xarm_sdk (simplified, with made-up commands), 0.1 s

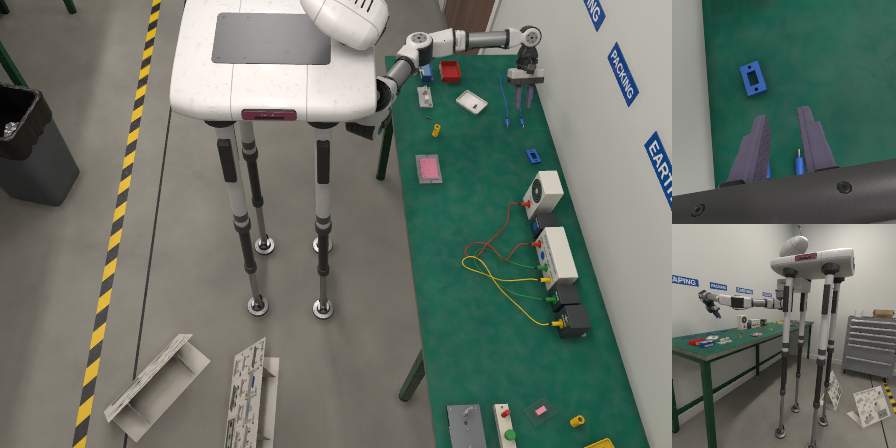R 800 198 961, 6 -57 -82, -100 -8 -1, 26. Base. Camera 96 -1126 2375, 3 51 -86, 100 -1 3
arm.set_servo_cartesian([800.5, 197.5, 960.9, -179.0, -35.2, -85.7])
arm.set_gripper_position(199)
base.move(0.0, 0.0, 0.0)

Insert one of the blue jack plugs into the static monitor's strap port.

arm.set_servo_cartesian([804.0, 246.1, 927.0, -178.6, -34.3, -91.9])
base.move(0.2, -0.1, 0.0)
